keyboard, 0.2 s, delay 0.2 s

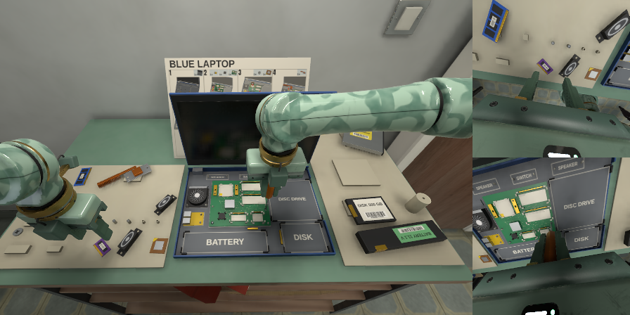R 78 411 273, 0 100 -1, 100 0 5, 16. L -300 426 177, 0 100 0, 100 0 -4, 47. Base. Head -1 47. Camera 508, 0 73 68, 100 0 0

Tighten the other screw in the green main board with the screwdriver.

R> r4 q2 x3
